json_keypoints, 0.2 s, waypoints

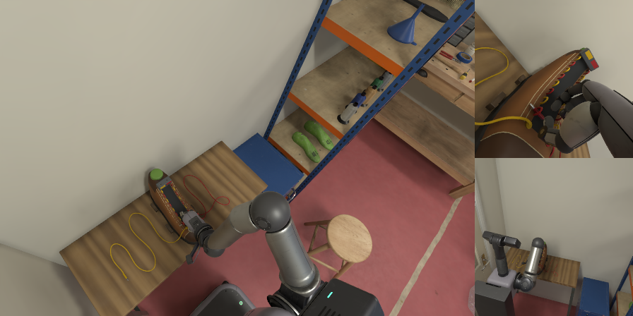R 478 -85 99, 32 -8 -94, 94 -6 33, 5, tips 14 27 90, 15 52 92, 5 37 62, -9 33 56. Base. Camera 251 88 1043, 27 -46 -84, -68 -71 17
{"arm": {"points": [439.2, -75.0, 212.3, 466.3, -84.1, 95.1, 489.8, -85.6, 103.3], "thumb": [14.4, 26.9, 90.5], "index": [15.1, 52.1, 91.5], "middle": [5.4, 36.6, 62.3], "ring": [-8.5, 33.4, 55.8]}, "base": [0.0, 0.0, 0.000]}

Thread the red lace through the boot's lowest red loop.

{"arm": {"points": [440.0, -74.8, 213.0, 467.2, -83.9, 95.8, 490.4, -85.4, 103.9], "thumb": [14.5, 27.0, 90.5], "index": [15.2, 51.3, 91.9], "middle": [5.4, 36.7, 62.5], "ring": [-8.5, 33.4, 55.9]}, "base": [0.0, -0.2, 0.000]}
